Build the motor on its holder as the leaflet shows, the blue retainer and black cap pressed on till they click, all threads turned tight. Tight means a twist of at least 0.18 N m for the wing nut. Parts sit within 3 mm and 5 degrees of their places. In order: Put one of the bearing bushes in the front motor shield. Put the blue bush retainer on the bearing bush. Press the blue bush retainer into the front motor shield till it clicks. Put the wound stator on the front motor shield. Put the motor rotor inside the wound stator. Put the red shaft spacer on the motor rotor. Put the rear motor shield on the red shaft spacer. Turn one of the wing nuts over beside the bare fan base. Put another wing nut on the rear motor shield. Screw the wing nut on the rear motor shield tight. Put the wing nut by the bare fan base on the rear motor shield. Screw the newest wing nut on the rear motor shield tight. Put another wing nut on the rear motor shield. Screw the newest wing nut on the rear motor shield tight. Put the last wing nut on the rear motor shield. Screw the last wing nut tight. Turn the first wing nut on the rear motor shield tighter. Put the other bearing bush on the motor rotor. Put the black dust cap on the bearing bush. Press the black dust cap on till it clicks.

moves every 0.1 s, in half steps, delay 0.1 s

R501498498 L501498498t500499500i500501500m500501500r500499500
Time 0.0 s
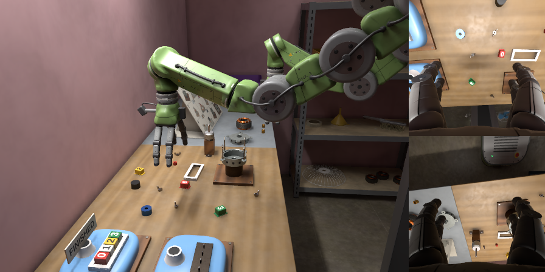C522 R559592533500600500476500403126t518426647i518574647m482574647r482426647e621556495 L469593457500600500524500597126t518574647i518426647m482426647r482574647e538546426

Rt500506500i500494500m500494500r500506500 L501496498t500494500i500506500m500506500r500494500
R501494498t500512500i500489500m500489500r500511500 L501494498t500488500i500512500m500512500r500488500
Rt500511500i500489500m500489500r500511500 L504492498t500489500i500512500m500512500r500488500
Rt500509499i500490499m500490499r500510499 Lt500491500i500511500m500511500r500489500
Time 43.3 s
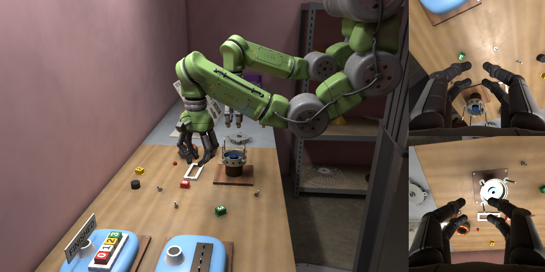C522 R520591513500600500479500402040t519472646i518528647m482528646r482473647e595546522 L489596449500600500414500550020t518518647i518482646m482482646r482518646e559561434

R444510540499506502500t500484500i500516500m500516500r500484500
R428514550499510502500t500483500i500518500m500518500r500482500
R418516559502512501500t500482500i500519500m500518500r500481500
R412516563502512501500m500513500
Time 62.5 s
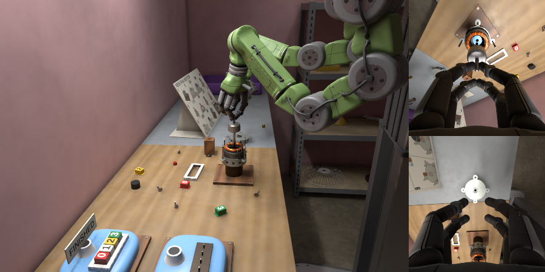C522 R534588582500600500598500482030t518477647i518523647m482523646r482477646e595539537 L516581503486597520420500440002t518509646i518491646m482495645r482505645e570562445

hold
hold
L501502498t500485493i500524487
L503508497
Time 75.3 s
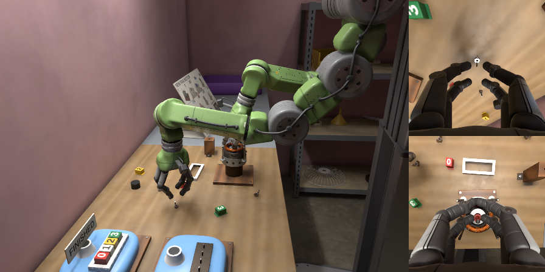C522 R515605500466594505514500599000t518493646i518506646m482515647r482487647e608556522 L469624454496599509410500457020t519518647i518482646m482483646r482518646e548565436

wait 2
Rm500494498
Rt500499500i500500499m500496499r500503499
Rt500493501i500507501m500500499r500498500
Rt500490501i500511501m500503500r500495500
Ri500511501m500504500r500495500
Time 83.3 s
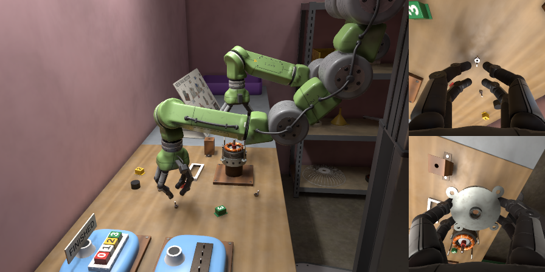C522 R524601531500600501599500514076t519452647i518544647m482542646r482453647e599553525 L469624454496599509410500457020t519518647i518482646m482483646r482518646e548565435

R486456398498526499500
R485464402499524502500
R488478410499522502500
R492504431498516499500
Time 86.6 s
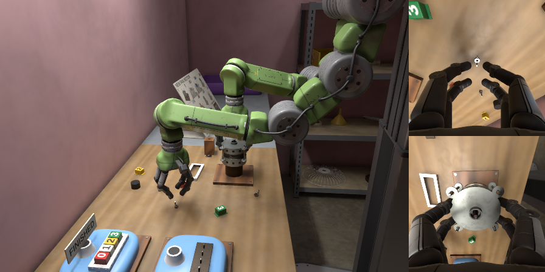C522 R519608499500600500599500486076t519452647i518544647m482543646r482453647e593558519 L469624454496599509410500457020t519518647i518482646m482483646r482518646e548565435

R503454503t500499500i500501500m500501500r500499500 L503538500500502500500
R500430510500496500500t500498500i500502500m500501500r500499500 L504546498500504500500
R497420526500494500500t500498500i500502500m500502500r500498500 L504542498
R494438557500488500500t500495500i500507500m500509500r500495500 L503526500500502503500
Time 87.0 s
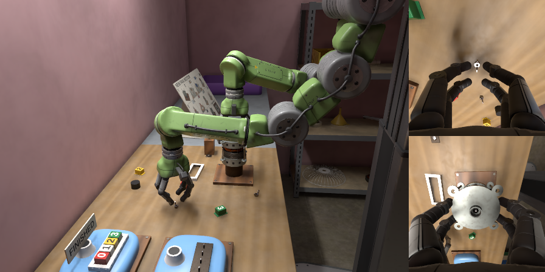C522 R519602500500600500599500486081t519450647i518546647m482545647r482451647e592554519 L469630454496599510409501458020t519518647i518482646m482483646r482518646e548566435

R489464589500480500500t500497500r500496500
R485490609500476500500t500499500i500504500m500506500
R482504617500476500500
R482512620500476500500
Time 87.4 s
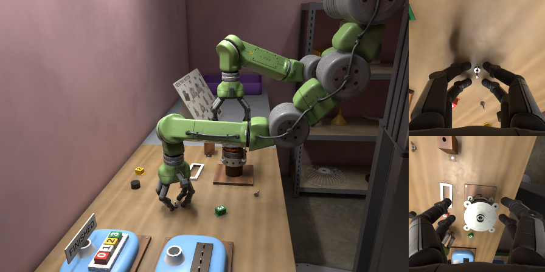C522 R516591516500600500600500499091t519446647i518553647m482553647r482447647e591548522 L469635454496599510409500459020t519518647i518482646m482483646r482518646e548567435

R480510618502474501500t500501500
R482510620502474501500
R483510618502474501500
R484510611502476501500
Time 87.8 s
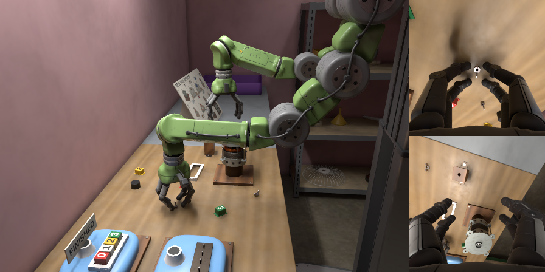C522 R512593541500600499598500518090t519447647i518553647m482553647r482447647e586547529 L469635454496599510409500459020t519518647i518482646m482483646r482518646e548567435

R483510603503478500500
R488508581503484500500
R492504553502488501500
R497500526
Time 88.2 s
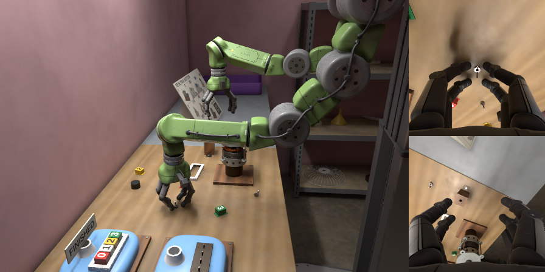C522 R508596562501600499595499532090t519447647i518553647m482553647r482447647e580545536 L469635454495599510409500459020t519518647i518482646m482483646r482518646e548567435

hold
hold
R503498497502500501500
hold
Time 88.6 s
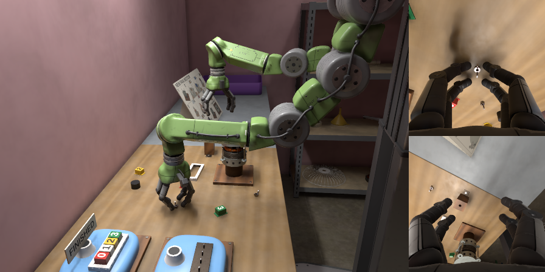C522 R508596566500600499594500535090t519447647i518553647m482553647r482447647e579544538 L469635454495599510409500459020t519518647i518482646m482483646r482518646e548567435

hold
hold
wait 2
R503498497
hold
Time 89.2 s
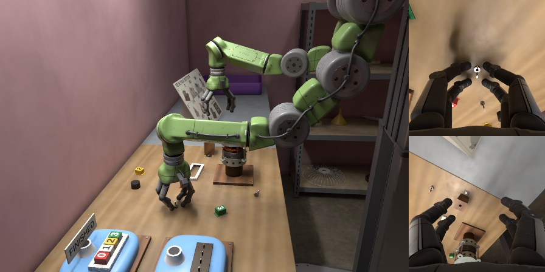C522 R508596566500600500594500535090t519447647i518553647m482553647r482447647e579544537 L469635454496599510409500459020t519518647i518482646m482483646r482518646e548567435

hold
hold
Rt500505500i500496500m500495500r500504500 Lt500495500i500504500m500505500r500496500
Rt500511500i500490500m500490500r500510500
Rt500511500i500489500m500489500r500511500 Lt500495500i500504500r500496500
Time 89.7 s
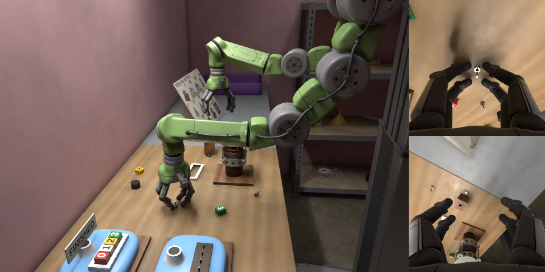C522 R508596565500600500594500535085t519450647i518551647m482551647r482449647e579544537 L469635454496599510409500459016t519515647i518484646m482484647r482516646e548567435

Rt500508500i500489500m500489500r500511500 Lt500495500i500505500m500505500r500495500
Rt500504500i500489500m500488500r500511500 Lt500495500m500505500
Rt500503500i500488500m500488500r500512500 Lt500495500i500505500m500505500r500495500
Rt500506500i500488500m500488500r500512500 Lt500495500i500505500m500505500r500495500
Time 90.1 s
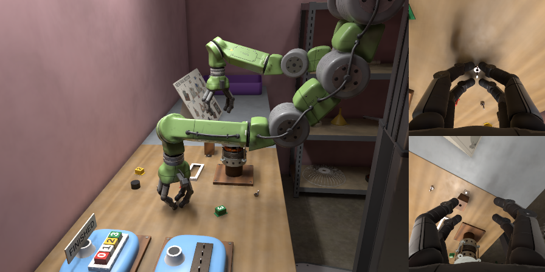C522 R508596565500600500594500535064t519459647i518539647m482539647r482460647e579544537 L469635454496599510409500459006t519510647i518488646m482489647r482512646e548567435

Rt500511500i500487500m500488500r500513500 Lt500496500i500505500m500505500r500495500
Rt500512500i500487500m500487500r500513500 Lt499500500i500501500r500495500
Rt500513500i500494500m500494500r500507500 Lt500483490i500525486m500524486r500477486
Rt500512499i500494499m500494499r500506499 Lt500467476i500545464m500543463r500457464
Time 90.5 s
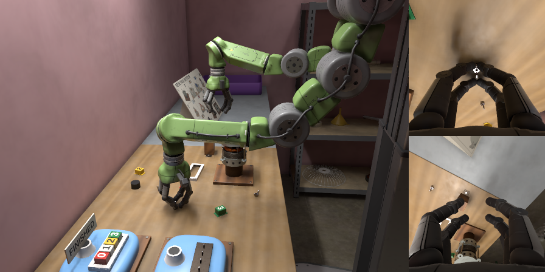C522 R508596565500600500594500535039t519470647i518524647m482525647r482475647e579544537 L469635454496599510409500459000t519507647i518491647m482494647r482507647e548567435

Rt500507498i500489497m500490497r500510497 Lt500458462i500553442m500551441r500449442
Rt500518492i500469486m500469486r500531486 Lt500460464i500552444m500550443r500450445
Rt500502499i500497499m500497499r500503499 L501496498t500461465m500550444
Rt500512496i500487494m500487494r500514494 L503476500501500498500t500462467m500550445
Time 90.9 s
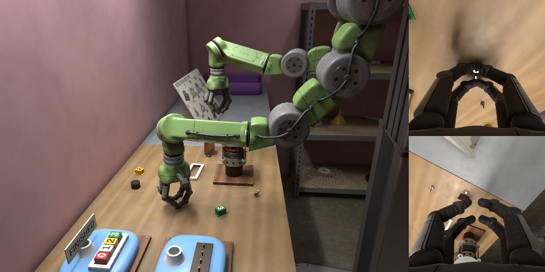C522 R508596565500600500594500535010t519484644i518510643m482510643r482490643e579544537 L469635454496599510409500459000t519503644i518492645m482496645r482504645e548567435

Rt500494504i500516506m500512505r500488505 L504454501501496498500i500553444
L509436508501482498500
Ri500513505 L517432514500468497500
L526444522500452497500
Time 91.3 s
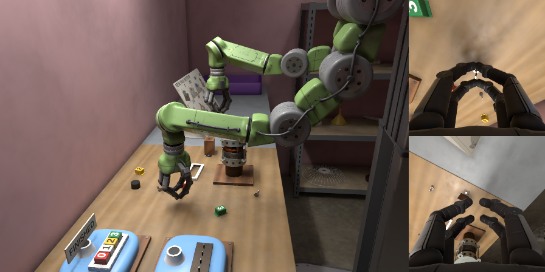C522 R508596565500600500594500535015t519484646i518515645m482515646r482485646e579544537 L470625455495599510412501452000t519503644i518492646m482496645r482504645e549566435

L532462527501438498500
L534474531501430498500
L534476531501428498500
L534476531501428498500
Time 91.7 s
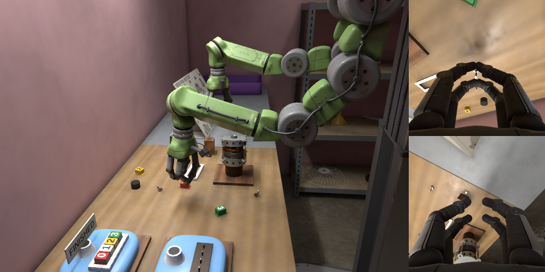C522 R508596565500600500594500535019t519483646i518518646m482518647r482482647e579544537 L476617460492599508442502419000t519503644i518492646m482496645r482504645e554568437

L534476531501430498500
L534476531501430498500
L536476529503430500500
L536478529503428500500
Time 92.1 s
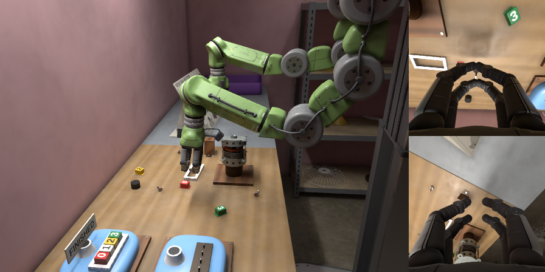C522 R508596565500600500594500535019t519483646i518518646m482518647r482482647e579544537 L482613466490599504483502402000t519503644i518492646m482496645r482504645e559569438

L534478531503428500500
L534476531503428500500
L536476529503430500500
L536476529501430498500t500462468i500553443
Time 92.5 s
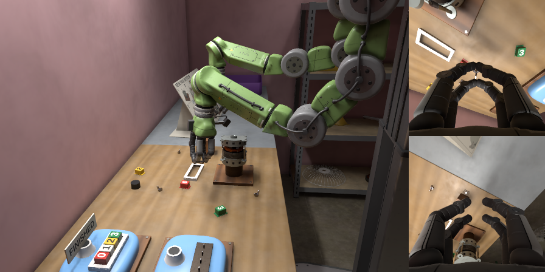C522 R508596565500600500594500535019t519483646i518518646m482518647r482482647e579544537 L490607473488599500540505408000t519503644i518492646m482496645r482504645e563570440

L533476529501430498500
L531476531502430501500
L534476531502428501500
L534476531502428501500
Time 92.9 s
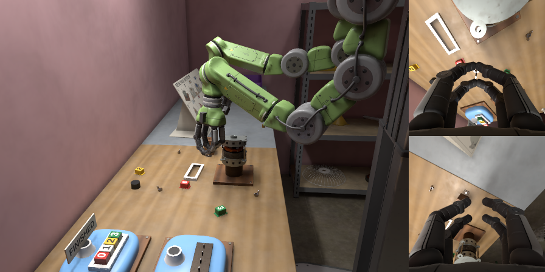C522 R508596565500600500594500535019t519483646i518518646m482518647r482482647e579544537 L497602480489599495580506440000t519503644i518492645m482496645r482504645e563569443

L533476529502430501500
L533476529500430500500
L534476528500430500500
L532478527500434500500
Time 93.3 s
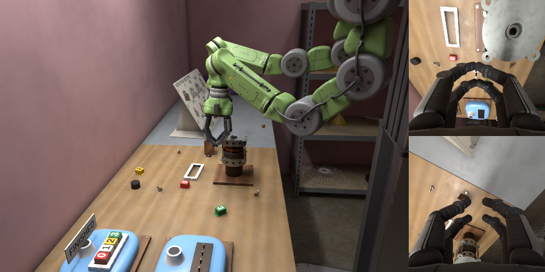C522 R508596565500600500594500535019t519483646i518518646m482518647r482482647e579544537 L503598486492599490599506487000t519503644i518492645m482496645r482504645e564565446

L529482524502440501500
L520498516503458500500
L512516507501476498500
L506516502
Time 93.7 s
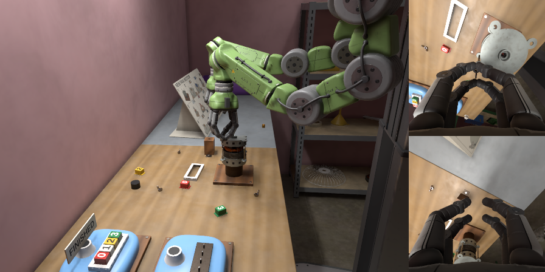C522 R508596565500600500594500535019t519483646i518518646m482518647r482482647e579544537 L508595490496599488597507522000t519503644i518492645m482496645r482504645e565558448

L503506500500498500500
hold
Lt500463469i500553442
hold
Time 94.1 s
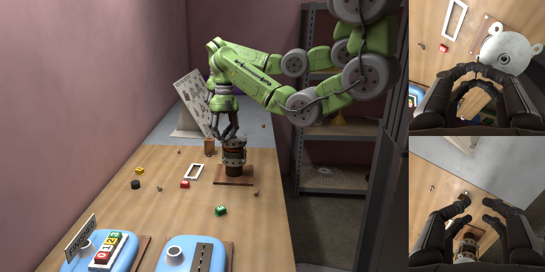C522 R508596565500600500594500535019t519483646i518518646m482518647r482482647e579544537 L509598491497599488596506526000t519503644i518492645m482496645r482504645e565560448

hold
L501500498
hold
hold
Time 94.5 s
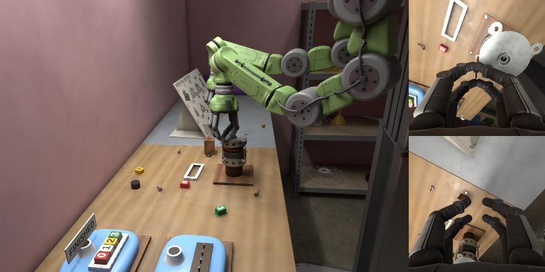C522 R508596565500600500594500535019t519483646i518518646m482518647r482482647e579544537 L509598491497599488596506526000t519503644i518492645m482496645r482504645e565560448

L503498497
hold
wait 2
L501508498
L503516497
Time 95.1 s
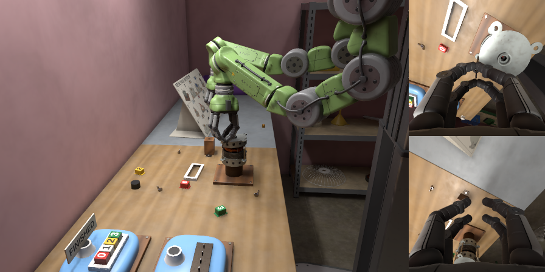C522 R508596565500600500594500535019t519483646i518518646m482518647r482482647e579544537 L509598491497599488596506526000t519503644i518492645m482496645r482504645e565560448

L503520497
L501518498
L503516497
Lt500464471i500553440
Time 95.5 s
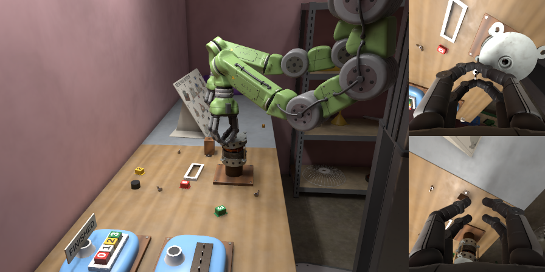C522 R508596565500600500594500535019t519483646i518518646m482518647r482482647e579544537 L509600491496599489596507526000t519502643i518492646m482496645r482504645e565562448

hold
R498500499
hold
L503502497
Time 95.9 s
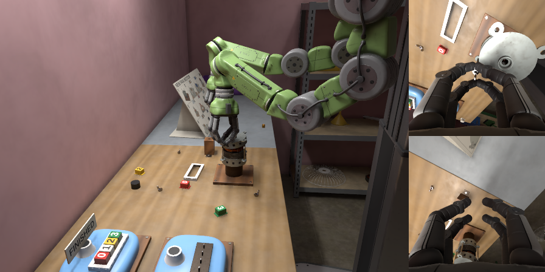C522 R508596565500600500594500535019t519483646i518518646m482518647r482482647e579544537 L509600491496599489596507526000t519502643i518491645m482496645r482504645e565562448

L501496498t500465472
L501494498
hold
hold
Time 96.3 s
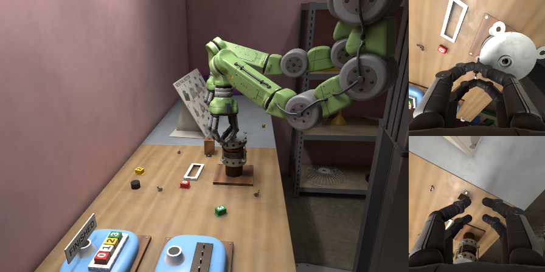C522 R507596565500600500594500535019t519483646i518518646m482518647r482482647e579545537 L509600491497599488596506526000t519502644i518492645m482496645r482504645e565561448

hold
hold
L504506495
L504512493
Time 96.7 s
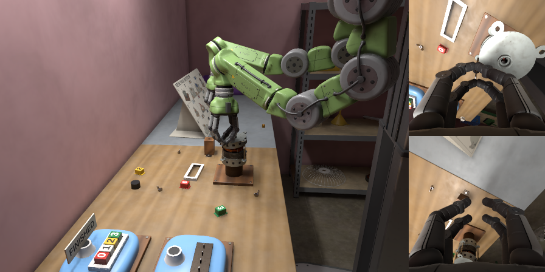C522 R508596565500600500594500535019t519483646i518518646m482518647r482482647e579544537 L509600491496599488596506526000t519502644i518492645m482496645r482504645e565561448

L504518493
L504520495
L504516495
Lt500466473i500554439
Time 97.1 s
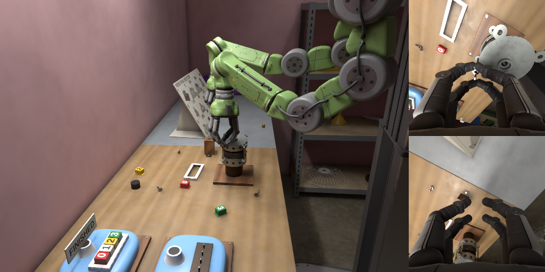C522 R508596565500600500594500535019t519483646i518518646m482518647r482482647e579544537 L509601491496599489596507526000t519502643i518491645m482496645r482504645e565563448

hold
hold
hold
Lt499467475
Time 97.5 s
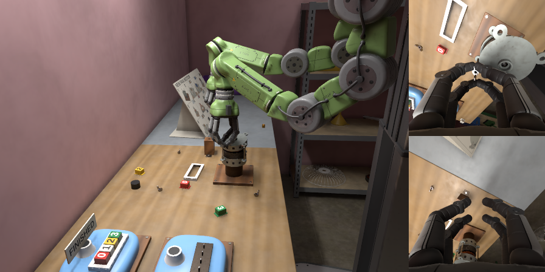C522 R508596565500600500594500535019t519483646i518518646m482518647r482482647e579544537 L509602491496599489596507526000t519501643i518491645m482496645r482504645e565563447

hold
L504510495
L503502497
L501496498
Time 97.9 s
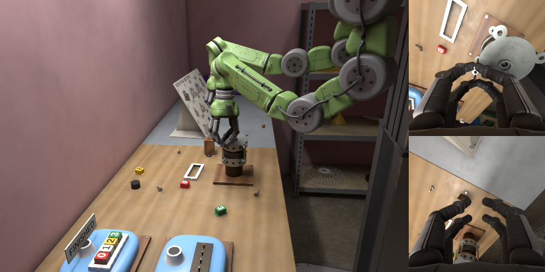C522 R508596565500600500594500535019t519483646i518518646m482518647r482482647e579545537 L509601491496599489596507526000t518502643i518491645m482496645r482504645e565563447

L503496500
L501496498
Lt500465473i500554438
hold
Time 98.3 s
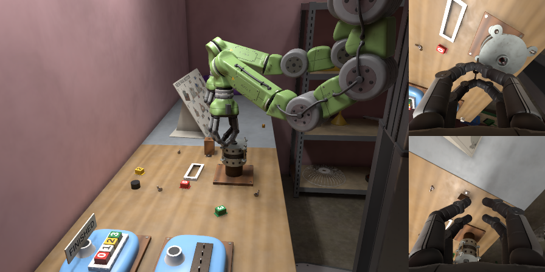C522 R508596565500600500594500535019t519483646i518518646m482518647r482482647e579545537 L509601491497599488596506526000t518502644i518491645m482496645r482504645e565562448

L504500498
L504506495
L502512494
L502518494
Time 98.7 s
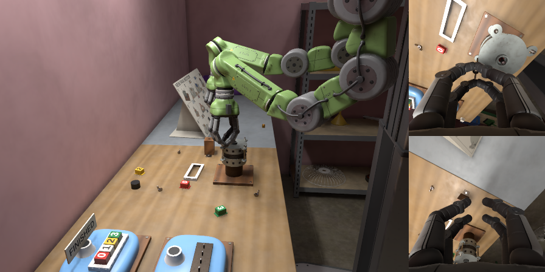C522 R508596565500600500594500535019t519483646i518518646m482518647r482482647e579544537 L509601491496599488596507526000t518502644i518491645m482496645r482504645e565563448

L504520493
hold
L502512494500498497500
hold
